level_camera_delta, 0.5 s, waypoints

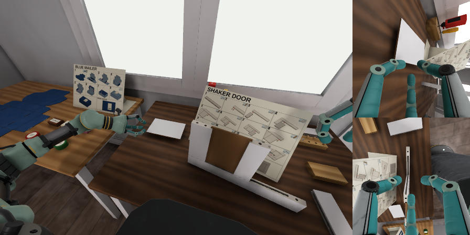R 353 210 183, 0 100 0, -84 0 -54, 45, tips 0 -31 146, 27 16 146, -26 15 146. L -177 465 513, 79 49 37, 32 -85 43, 29, tips 0 23 147, 19 -11 146, -20 -11 146. Base. Head 16 38. Camera 548, 0 62 79, 100 0 0

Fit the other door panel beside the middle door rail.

R500500500500500500499i500500500m500500500 L495532521527507504501t500500500i500500500m499500500 B500500500
